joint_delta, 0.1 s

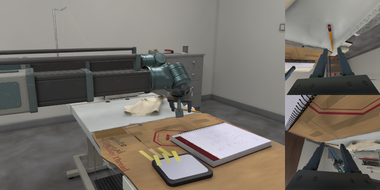R joints 2 105 139 43 -61 -63, 814 -56 64, 50 58 -65, -76 65 0, 50. L joints 4 193 232 37 -73 -69, 953 99 35, 33 -55 -77, 86 51 0, 30. Torso joints 487. Camera 293 -759 335, 44 87 -24, 89 -45 0

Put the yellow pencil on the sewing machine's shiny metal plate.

R501500500503501498500 L501500500502500499500 T489
